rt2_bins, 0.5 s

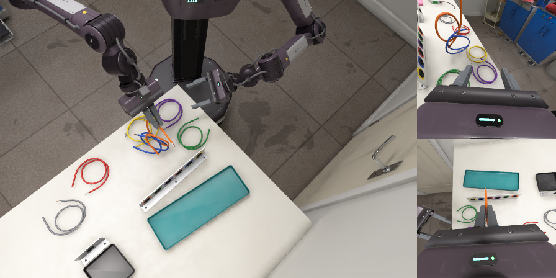R 539 -205 282, 51 34 -79, 56 -83 0, 5. L 393 -71 138, 3 -89 -45, -99 -9 12, 68. Camera 894 -195 1136, -31 14 -94, 17 98 9

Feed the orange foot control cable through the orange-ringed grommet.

0 128 128 128 128 128 128 255 164 48 102 148 115 177 152
